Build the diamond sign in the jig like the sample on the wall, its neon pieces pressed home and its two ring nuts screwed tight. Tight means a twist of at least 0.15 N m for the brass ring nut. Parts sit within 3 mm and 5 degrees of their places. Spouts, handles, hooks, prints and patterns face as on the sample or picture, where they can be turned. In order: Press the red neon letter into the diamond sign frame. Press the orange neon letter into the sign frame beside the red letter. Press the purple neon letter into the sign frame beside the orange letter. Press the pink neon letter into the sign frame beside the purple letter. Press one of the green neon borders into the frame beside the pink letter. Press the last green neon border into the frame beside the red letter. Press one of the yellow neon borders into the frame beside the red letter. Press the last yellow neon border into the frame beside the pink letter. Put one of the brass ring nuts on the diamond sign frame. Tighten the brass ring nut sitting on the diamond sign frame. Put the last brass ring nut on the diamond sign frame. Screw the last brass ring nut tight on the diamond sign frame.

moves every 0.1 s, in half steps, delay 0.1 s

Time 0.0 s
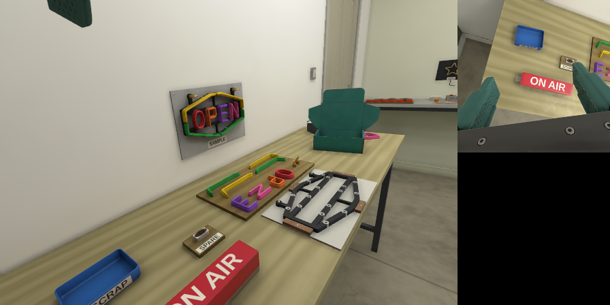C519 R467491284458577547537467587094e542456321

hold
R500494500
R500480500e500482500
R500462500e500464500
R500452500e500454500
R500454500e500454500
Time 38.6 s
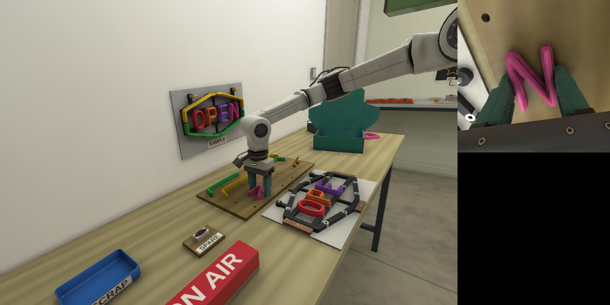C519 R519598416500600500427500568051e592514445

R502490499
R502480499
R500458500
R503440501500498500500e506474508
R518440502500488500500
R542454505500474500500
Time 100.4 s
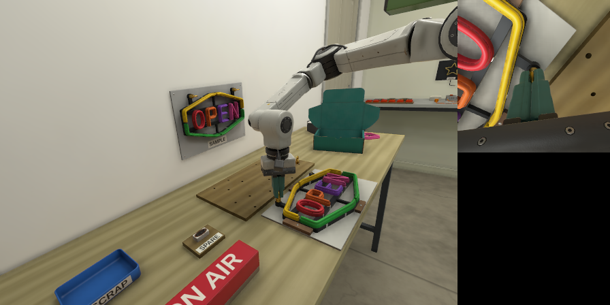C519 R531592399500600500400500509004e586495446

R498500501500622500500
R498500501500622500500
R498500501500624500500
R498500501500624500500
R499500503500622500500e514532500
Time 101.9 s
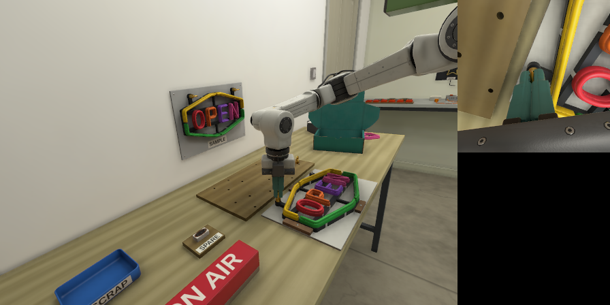C519 R531592399500600500598500482004e597518446

R502500499500578500531
R502500499499544498500
R502500499499516498500
hold
R500500500500500500500
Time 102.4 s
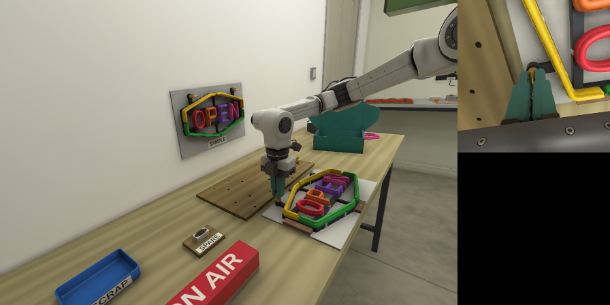C519 R531592399500600500572500431012e600524444

hold
hold
hold
R502498499500496500500
R500498500500472500500
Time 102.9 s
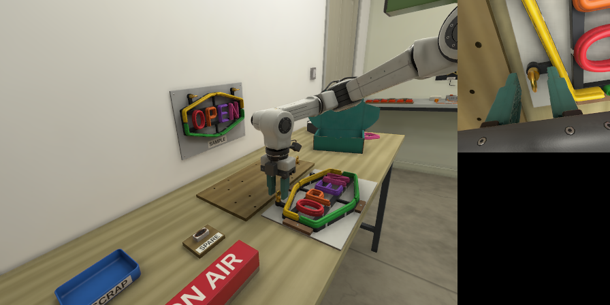C519 R531592399500600500572500431035e600524444

R500500500500440500500
R500500500500410500500
R500498500500390500500
R498498501500380500500
R498500501500378500500
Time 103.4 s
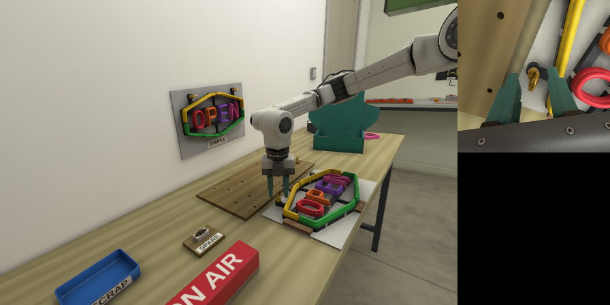C519 R531592399500600500600500495035e597517446

R497500499498378501500
R499498498498378501500
R500498500500378500500
R500500500500378500500
R498500501500376500500
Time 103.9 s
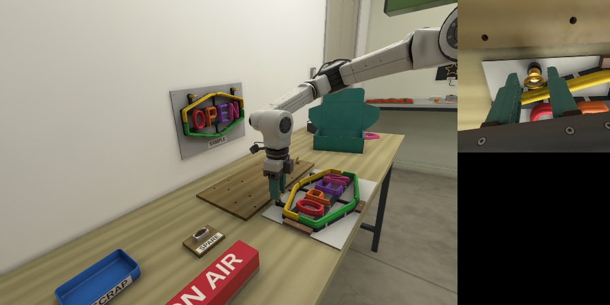C519 R531592399500600500549500587035e593508447

R499498498500376500500
R500498500500378500500e490480500
R502500499500378500500
R502500499500378500500
R501498497500378500500
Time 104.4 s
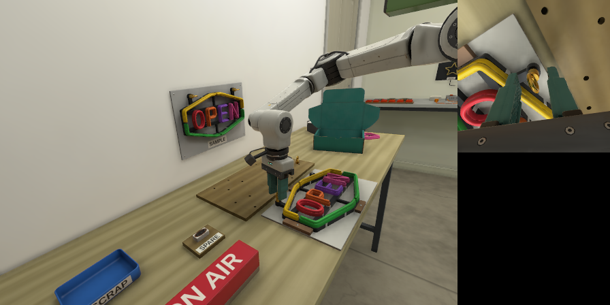C519 R531592399500600500443500582035e589501447

R499498498500378500500
R502500499499378498500
R500500500499378498500
R503500501500378500500
R500498500498376501500
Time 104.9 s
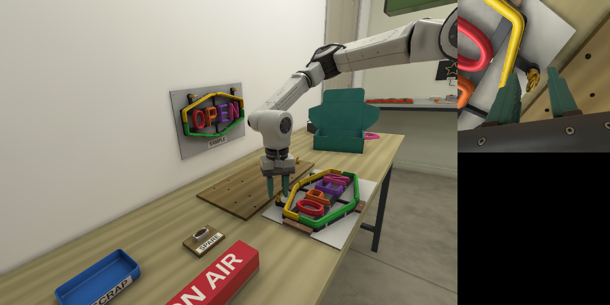C519 R531592399500600500401500486035e586495446

R502498499500376500500
R500500500500378500500e493490497
R502500499500378500500
R503500501500378500500
R501498502500380500465
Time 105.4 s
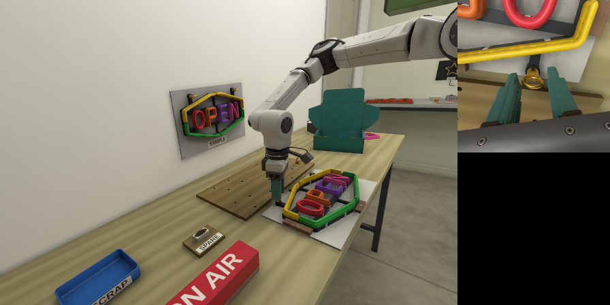C519 R531592399500600500469500405035e584491446

R501498502500398500500
R500500500500422500500
R500500500500456500500
R500500500500484500500
hold
